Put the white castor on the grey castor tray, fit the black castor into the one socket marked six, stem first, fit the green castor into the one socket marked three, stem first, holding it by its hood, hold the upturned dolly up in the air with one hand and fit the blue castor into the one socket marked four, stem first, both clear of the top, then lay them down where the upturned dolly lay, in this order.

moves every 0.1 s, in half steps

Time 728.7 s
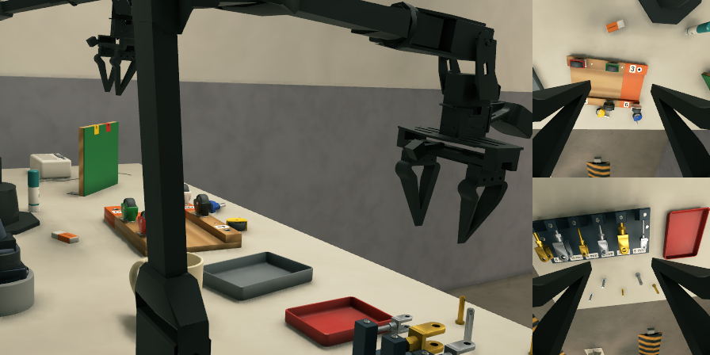C510 R554550430499600499445500584066 L424523578499600500445499584066

R503490501503500497500 L500492500501500497500
L509506511501490497500
L522528528506472500495
L542552550510450498500
L557572567514432498497
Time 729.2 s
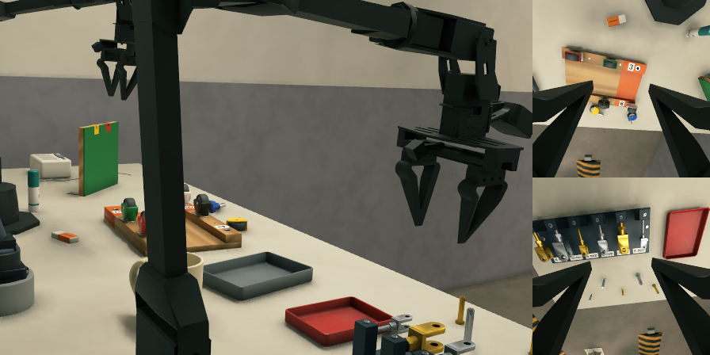C510 R554550430499600499445500584066 L427527581499600502435497576061

L566582579517420495500
L572586583519414493497
L576586586520412490500
L578582587519412488497
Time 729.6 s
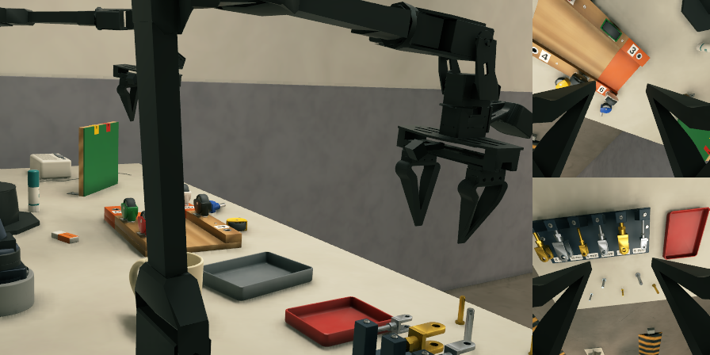C510 R554550430499600499445500584066 L438541593498599511407494537055

L577582590519410488500
L579580589519410488500
L578576585519416488500
L573570580518422491496
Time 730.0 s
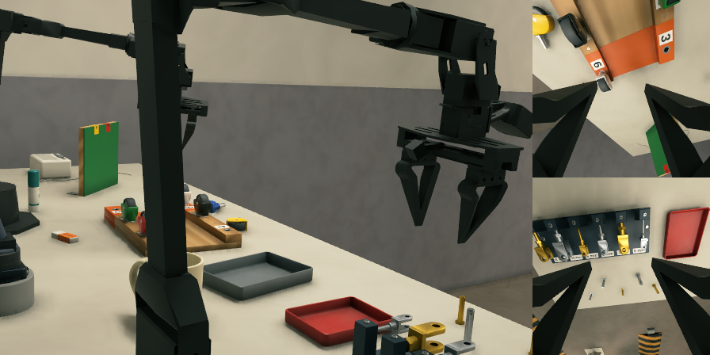C510 R554550430499600499445500584066 L450556607494598519401497484052

L562564568514436492500
L547558557512450493500
L526554543509468494500
L508554529505484496500
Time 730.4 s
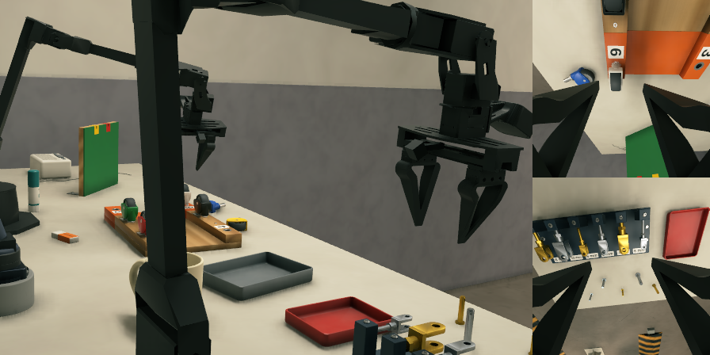C510 R554550430499600499445500584066 L457568616489597523411501453048

L497542520
L494528511502498499500
L497510508
hold
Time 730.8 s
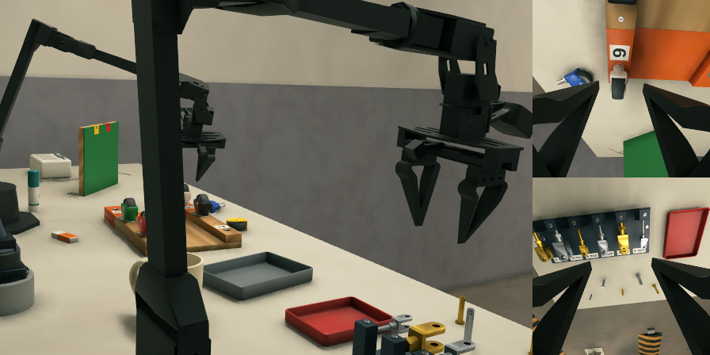C510 R554550430499600499445500584066 L457574618489597523413501451048

hold
L497508510501500497500
L494528517500502496500
L493546525
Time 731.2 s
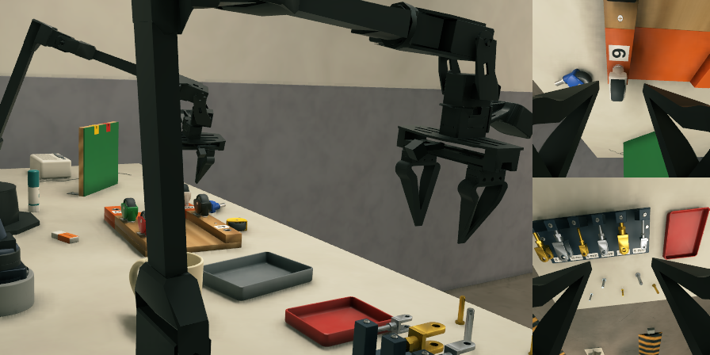C510 R554550430499600499445500584066 L457576618489597523412502452048

L492554527
L493550525
L494542517501500497500
L496528512
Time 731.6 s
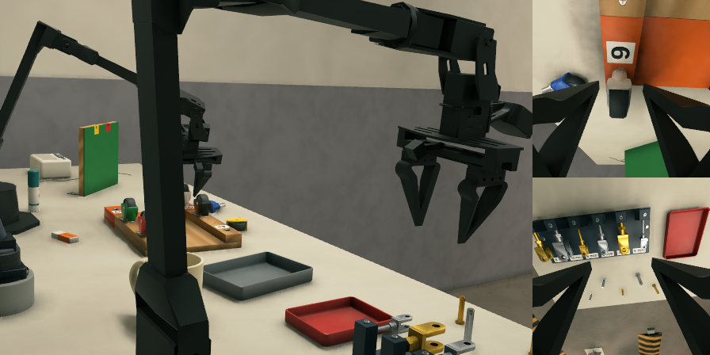C510 R554550430499600499445500584066 L455585622490597523412502452048

hold
hold
L500498506501498497460
L500496506501498497460
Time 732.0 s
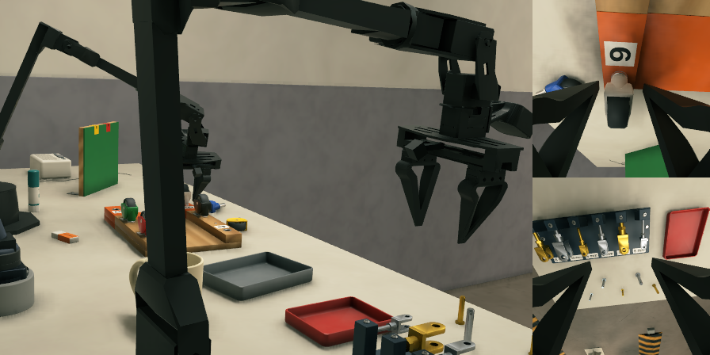C510 R554550430499600499445500584066 L455587622490597523412503452047

L500496506502498499460
L501496504502500499462
hold
hold
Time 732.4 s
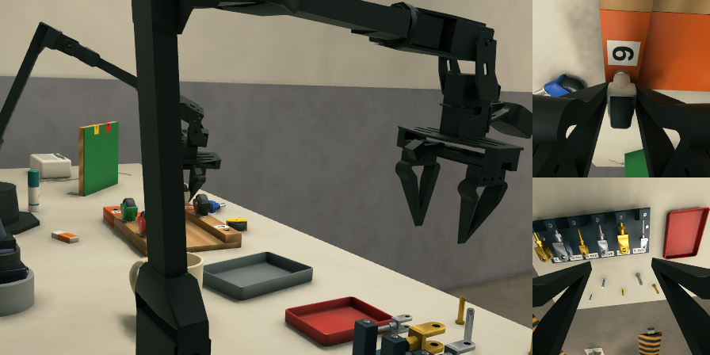C510 R554550430499600499445500584066 L455587623490597523412503452023

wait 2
L507474501500500496509
L509452501501500491500
L511432500
L511410500501500491509
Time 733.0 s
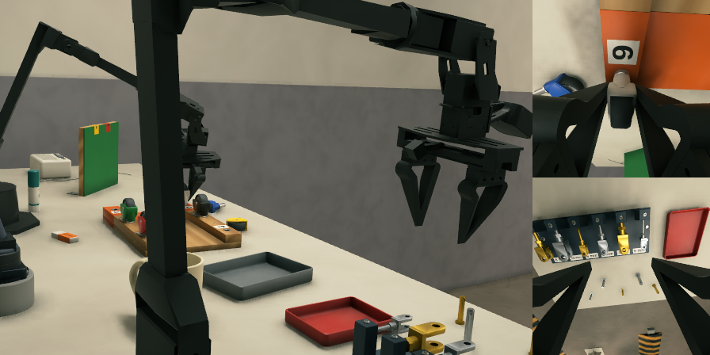C510 R554550430499600499445500584066 L455587622490597523413502452024

L514398498501500491509
L516394491500502489509
L526400472497502486500
L537406446491502484500
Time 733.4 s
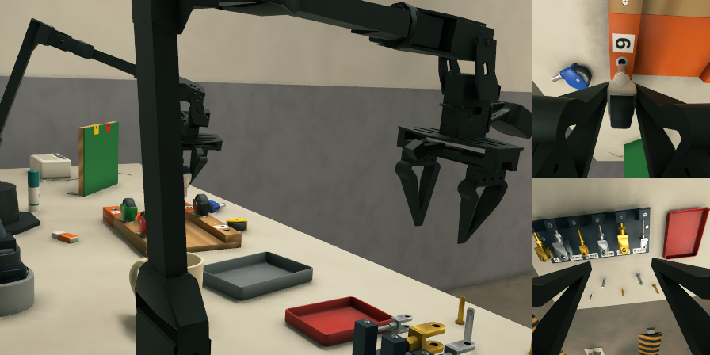C510 R554550430499600499445500584066 L455575621491597521413502451024

L551414408482502483500
L561422378475504482500
L565432362473504481500
L565448362473504481500
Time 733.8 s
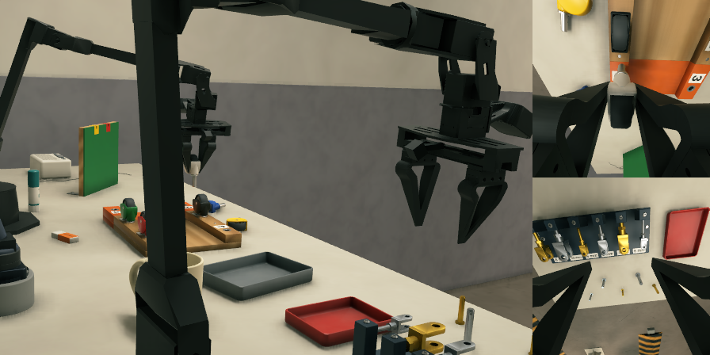C510 R554550430499600499445500584066 L463566605497599510412502452024

L559462379476502484500
L551476402479502485500
L540480428484502487500
L532482446487502488500
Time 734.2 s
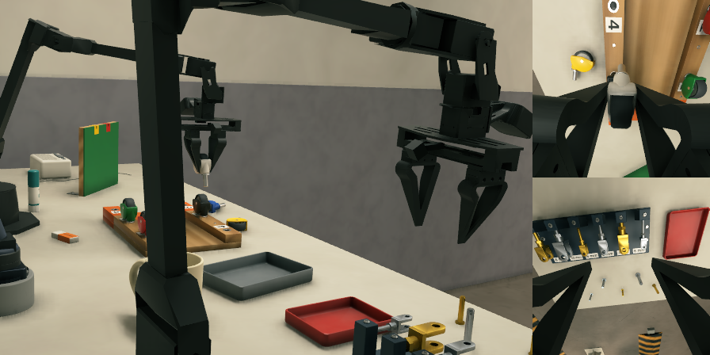C510 R554550430499600499445500584066 L470563587503600497412502453024

L527482455489500489500
L528484452489500489500
L537484431485500489500
L547484403480502487500
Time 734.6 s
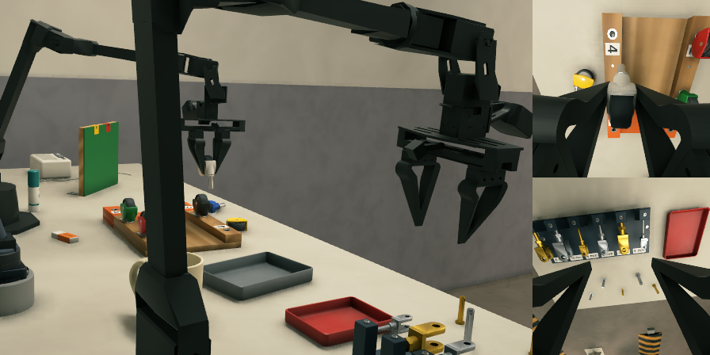C510 R554550430499600499445500584066 L473562581506600492412501453024

L555482381475504482500
L560482370473504481500
L556484382475504482500
L548486401479502485500
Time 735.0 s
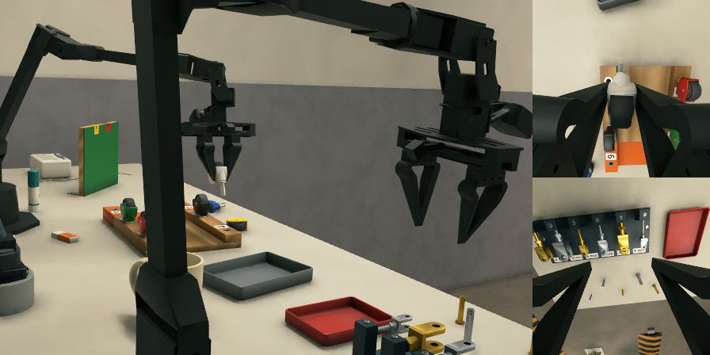C510 R554550430499600499445500584066 L481563561512597478411501455024

L539486426482500488500
L531484444485500489500
L529482454487500490500
L528484452487500490500
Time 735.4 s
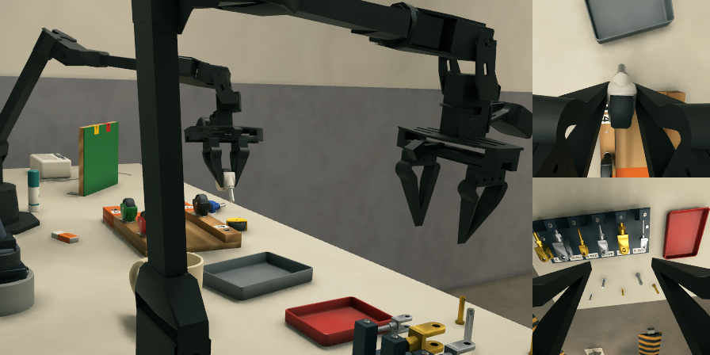C510 R554550430499600499445500584066 L485563552515594470411500455024

L536488429484500487500
L545494402479502485500
L557508374473504481500
L565520355468504480500
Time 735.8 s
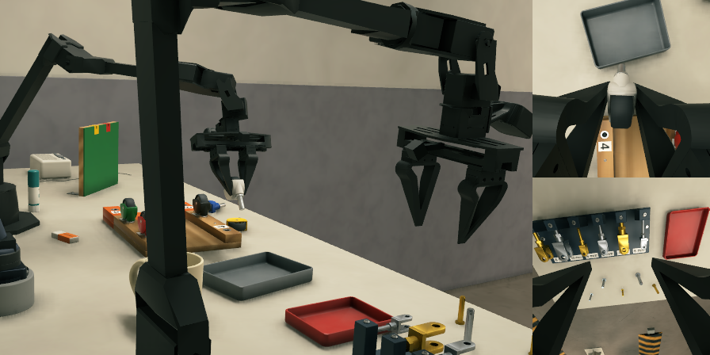C510 R554550430499600499445500584066 L491565539520590461411500455024

L565532357468504480500
L559540373471502482500
L544548405479502485500
L530554436485500489500
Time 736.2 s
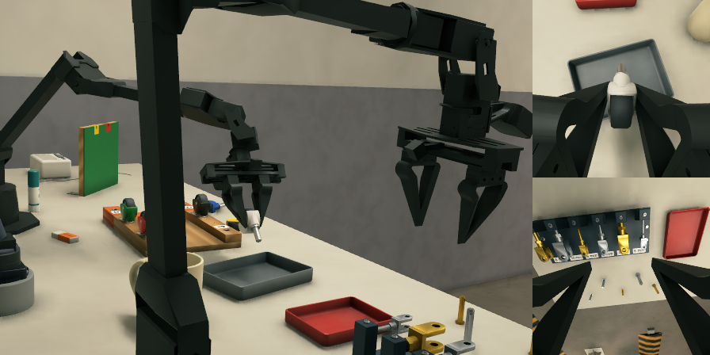C510 R554550430499600499445500584066 L499575518525582448410500457024

L520552464
L512544482
L506528493497498497500
hold
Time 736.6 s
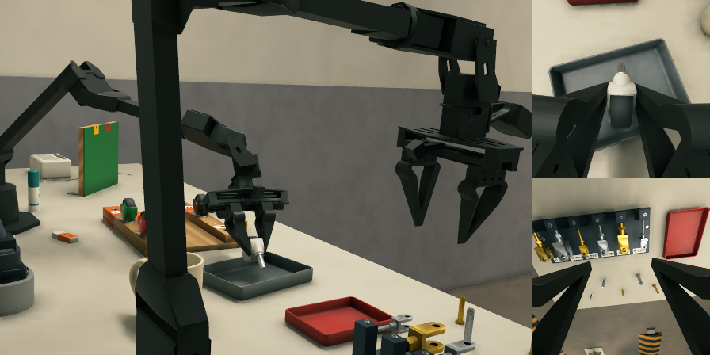C510 R554550430499600499445500584066 L501584514527579445410501457024

L504494494
hold
L504490494499500496490
L505502491
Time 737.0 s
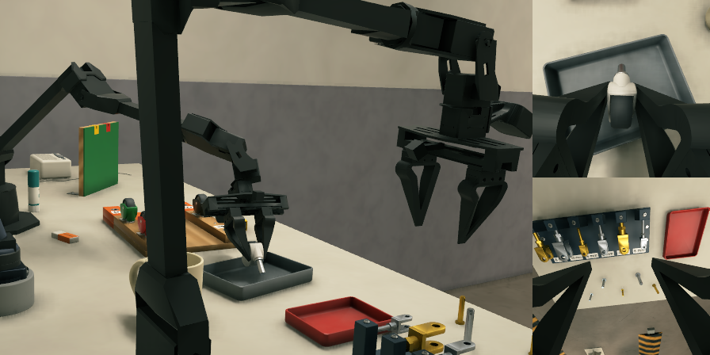C510 R554550430499600499445500584066 L501586514526580445410500457024

L505518491498500494500
L503524490
L503520490
L503506492
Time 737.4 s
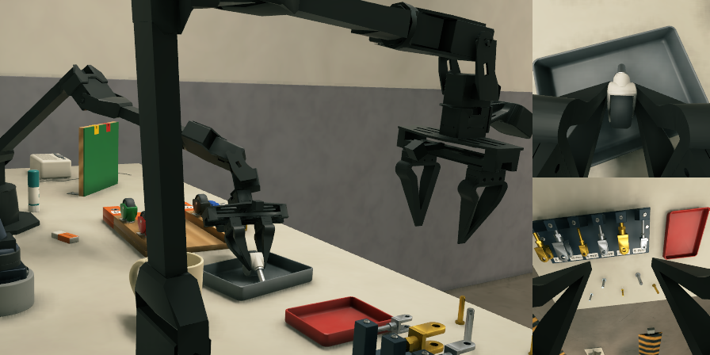C510 R554550430499600499445500584066 L502591514528579445410501457023

L500504494
hold
hold
hold
L507470497498500494500
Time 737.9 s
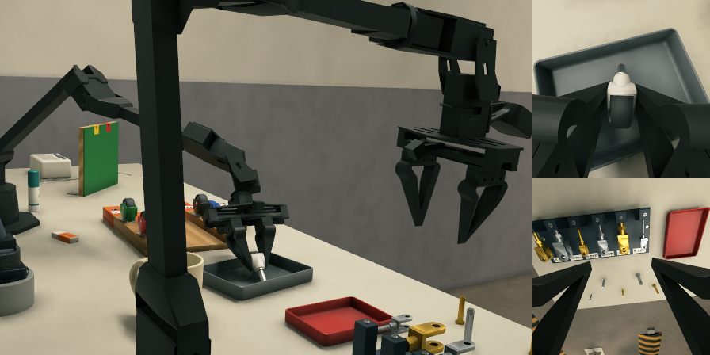C510 R554550430499600499445500584066 L502591514528578444410502456023

hold
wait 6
L507470497498500494517
hold
hold
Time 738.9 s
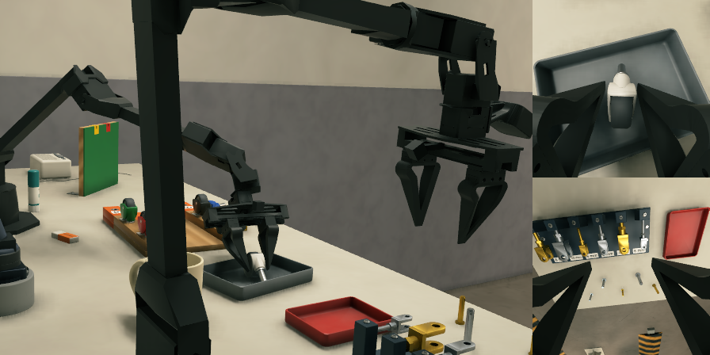C510 R554550430499600499445500584066 L502591514528578444410502456039

hold
L506464500499500496500
L500438506501500497500
L496412517500500496500
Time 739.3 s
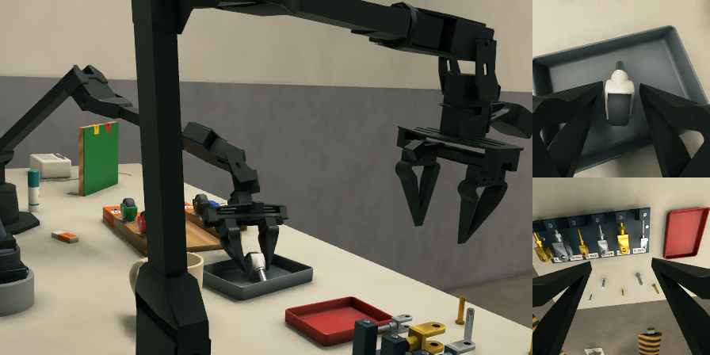C510 R554550430499600499445500584066 L501591514526580445410500456040

L495388526501500491500
L495372536503500490500
L492384555511498496500
L484402573523496504503
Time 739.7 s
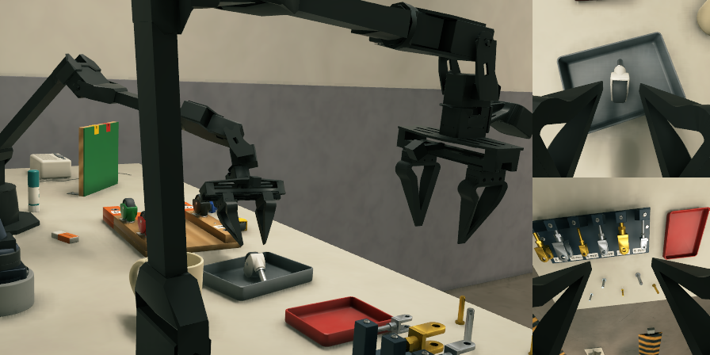C510 R554550430499600499445500584066 L499581519526581448410501457040

L474416601539496510500
L467422627549496515504
L459424648559496519500
L456426662565494521500
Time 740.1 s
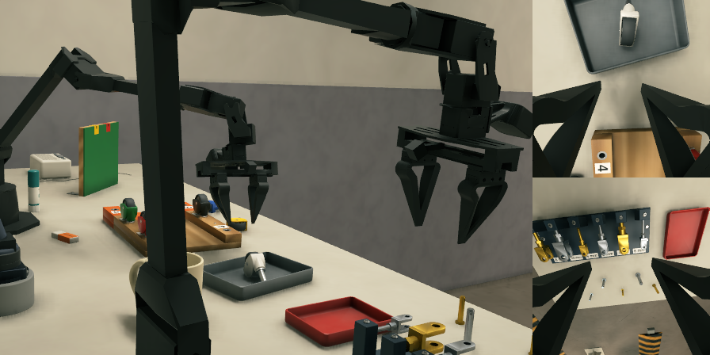C510 R554550430499600499445500584066 L492576540513596475411500455044

L449426667568492524500
L447424668568492524503
L446428664568494524500
L447432657564494524500
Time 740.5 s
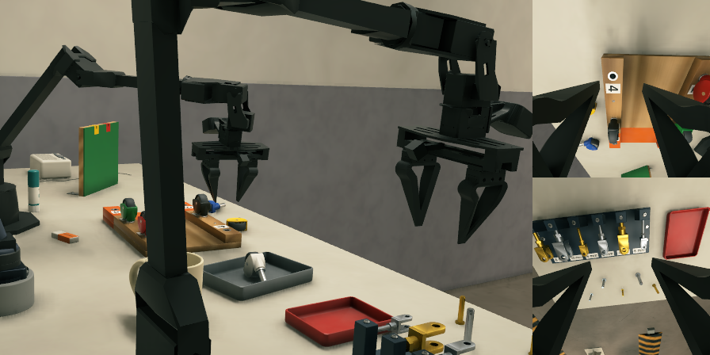C510 R554550430499600499445500584066 L484573563496600509412501453047

L448436639558496520500
L454440620550496517500
L464456597539496510500
L473474578527498504500
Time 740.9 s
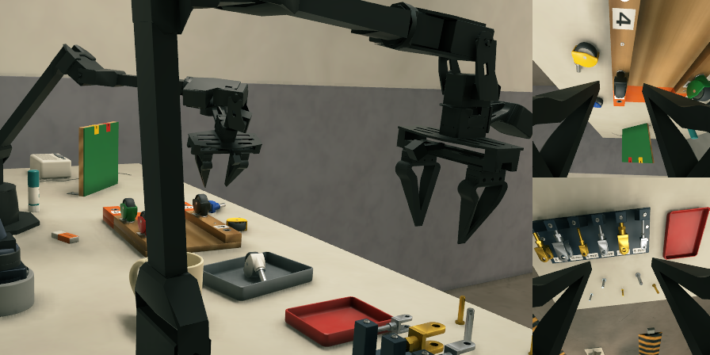C510 R554550430499600499445500584066 L476569584481590539413502452047

L482492557
L489500541
L495492526503498492500
hold
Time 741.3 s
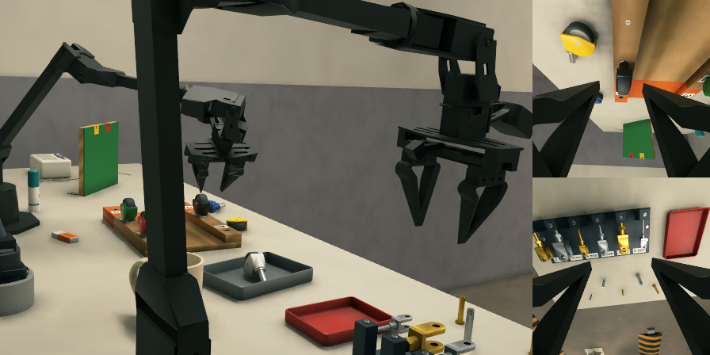C510 R554550430499600499445500584066 L473574591479588543413503451047

hold
L503470503501500491500
hold
hold
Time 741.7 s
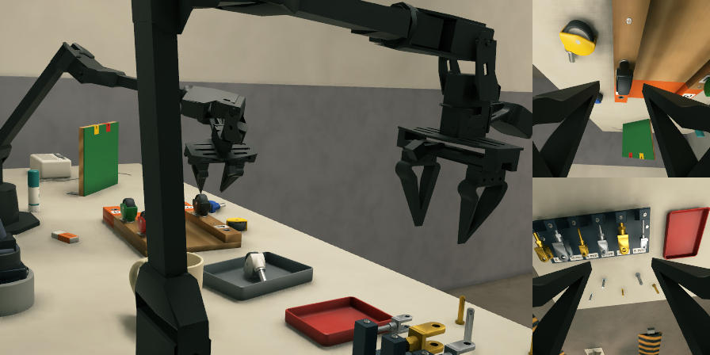C510 R554550430499600499445500584066 L473574591479588543413503451047

L497486510499498492500
L492504516498496490500
L486520525
L486524529498496490500
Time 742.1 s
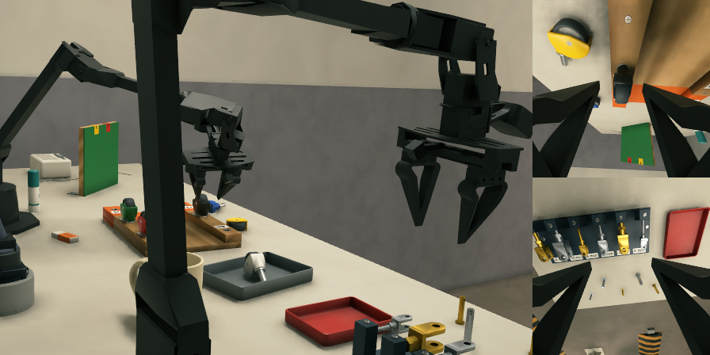C510 R554550430499600499445500584066 L471580593479588542413503450047

L488524529499496492500
L491520525500498494460
L496506517500498494460
L502492510500500496460
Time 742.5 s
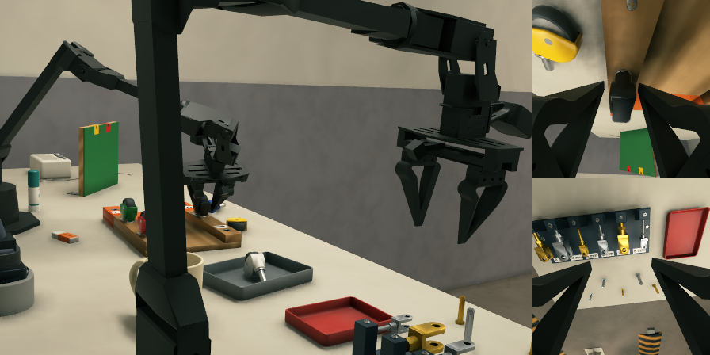C510 R554550430499600499445500584066 L469586596478588542414503449033

L504484505502500495463
hold
hold
hold
hold
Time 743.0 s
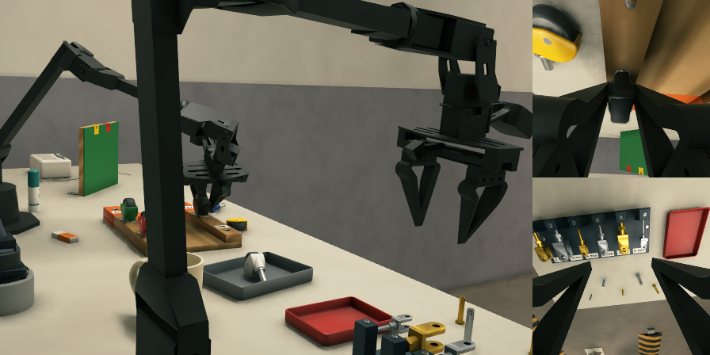C510 R554550430499600499445500584066 L469586596478588542414503449023

L509464505501500493509
L509448507501500491500
L509428507501500491509
L509410507500500489509
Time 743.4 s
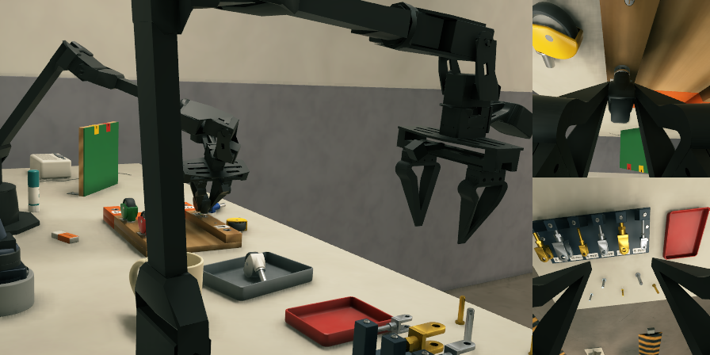C510 R554550430499600499445500584066 L469584596478588542414502450024

L507396508500500489509
L506394509502498488509
L497408520
L487424538501500491500
